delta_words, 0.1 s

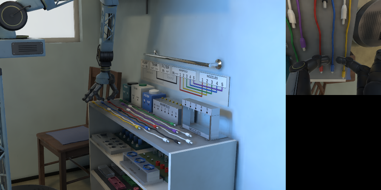R -226 457 1981, -2 100 -1, -90 -2 -44, 14, tips 0 -20 158, 30 125 156, 0 17 160, -30 125 157. Camera 491, 0 21 98, 100 0 0

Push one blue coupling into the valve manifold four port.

R left 1 down 1 away 2 tipright 1 open 1t500500500i500500500m500500500r500501499
